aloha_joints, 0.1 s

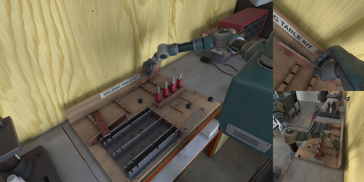R joints 79 45 -96 77 58 -46 45, 690 -226 124, 1 -1 -100, 100 3 1, 1, tips 15 38 124, 24 54 125, 5 54 125, -10 42 56, -21 38 54. Torso joints 795. Base. Camera 31 489 749, 58 -52 -62, -70 -71 -6
[1.379, 0.782, -1.669, 1.341, 1.016, -0.795, 0.791, 0.01, 0.015, 0.038, 0.124, 0.024, 0.054, 0.125, 0.005, 0.054, 0.125, -0.010, 0.042, 0.056, -0.021, 0.038, 0.054, 0.795, 0.000, 0.000, 0.000]

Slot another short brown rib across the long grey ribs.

[1.429, 0.846, -1.658, 1.463, 1.108, -0.796, 0.632, 0.00, 0.017, 0.059, 0.115, 0.021, 0.044, 0.120, 0.005, 0.043, 0.119, -0.010, 0.043, 0.056, -0.020, 0.038, 0.054, 0.795, 0.000, 0.000, 0.000]
